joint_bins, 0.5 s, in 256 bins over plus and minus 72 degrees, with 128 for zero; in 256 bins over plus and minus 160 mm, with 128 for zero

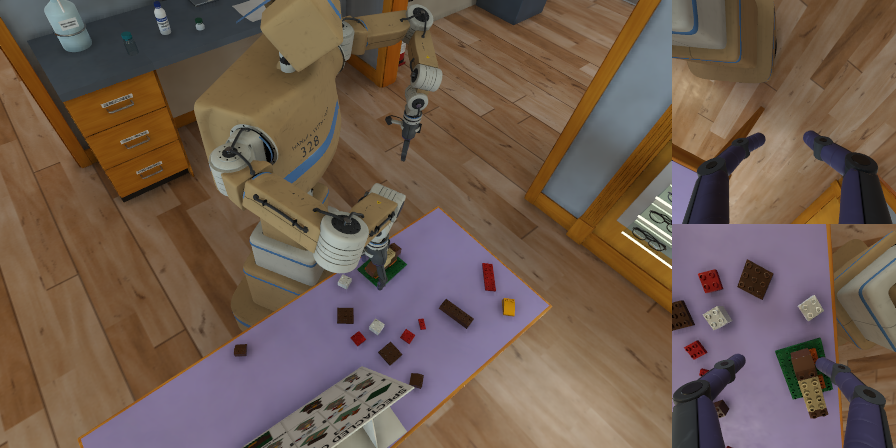R joints 94 22 -112 110 -70 -5 40, 340 -178 827, 1 0 -100, -73 69 0, 82, tips 0 -53 146, 0 45 146. L joints 85 59 -107 124 -73 -15 71, 280 343 807, 0 0 -100, -13 99 0, 43, tips 0 31 146, 0 -29 147. Torso joints 488. Base. Camera 464 -783 1861, -22 56 -80, 92 39 2

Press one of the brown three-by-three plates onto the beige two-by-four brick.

115 161 119 133 139 110 133 114 128 138 120 128 123 121 128 128 128 128 128 128 128 89 128 128 128 128 128 128 128 128 128 128
